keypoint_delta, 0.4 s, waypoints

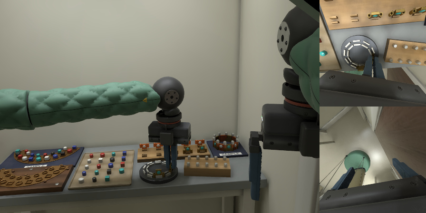R 180 238 332, 0 100 0, 97 0 -26, 110. L 11 399 728, 0 100 0, 96 0 -27, 6. Base. Camera 1256, -2 30 95, 100 6 0

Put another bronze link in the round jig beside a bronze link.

R500500500 L499501500510499496491499502 B500500500
